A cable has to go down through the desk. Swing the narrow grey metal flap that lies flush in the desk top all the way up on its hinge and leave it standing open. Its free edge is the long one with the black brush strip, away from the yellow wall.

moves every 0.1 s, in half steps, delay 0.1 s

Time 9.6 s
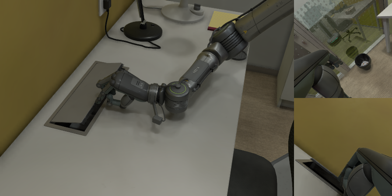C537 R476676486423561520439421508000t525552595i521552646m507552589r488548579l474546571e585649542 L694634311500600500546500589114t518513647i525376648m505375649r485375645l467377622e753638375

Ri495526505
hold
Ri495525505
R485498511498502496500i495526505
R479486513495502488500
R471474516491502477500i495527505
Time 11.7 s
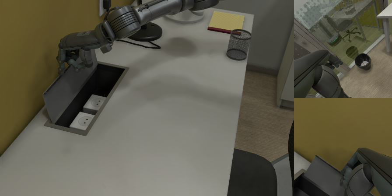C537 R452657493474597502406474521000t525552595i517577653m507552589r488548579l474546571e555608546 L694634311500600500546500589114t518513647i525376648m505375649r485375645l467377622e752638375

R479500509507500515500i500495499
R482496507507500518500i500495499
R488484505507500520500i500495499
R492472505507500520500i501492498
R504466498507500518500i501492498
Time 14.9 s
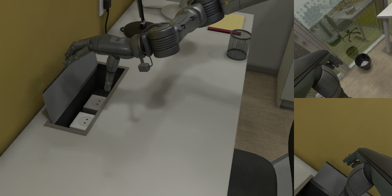C537 R470647478450586511416449517114t518487647i525624648m505624649r485624645l467621624e561621544 L694634311500600500546500589114t518513647i525376648m505375649r485375645l467377622e753638375

hold
hold
hold
hold
hold
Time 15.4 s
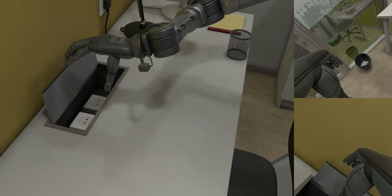C537 R470647478450586511416449517114t518487647i525624648m505624649r485625645l467623622e561621544 L694634311500600500546500589114t518513647i525376648m505375649r485375645l467377622e753638375

hold
hold
hold
hold
hold
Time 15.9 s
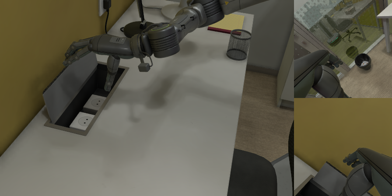C537 R470647478450586511416449517114t518487647i525624648m505624649r485625645l467623622e561621544 L694634311500600500546500589114t518513647i525376648m505375649r485375645l467377622e753638375

done
